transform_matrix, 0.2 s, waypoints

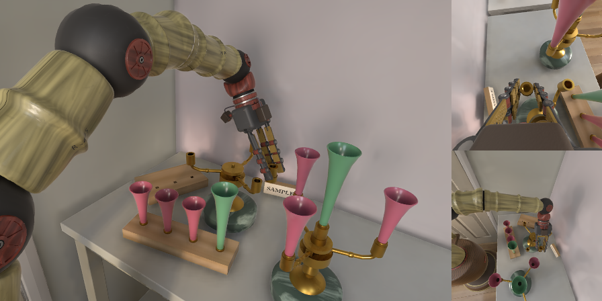R 688 -70 179, -3 -50 -86, -100 8 -1, 32. Base. Camera 40 -288 579, 77 43 -47, 51 -86 7
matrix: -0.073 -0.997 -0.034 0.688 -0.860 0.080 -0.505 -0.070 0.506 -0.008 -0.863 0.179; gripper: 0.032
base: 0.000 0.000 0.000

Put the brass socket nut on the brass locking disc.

matrix: -0.067 -0.997 -0.044 0.677 -0.862 0.080 -0.500 -0.023 0.502 0.004 -0.865 0.208; gripper: 0.026
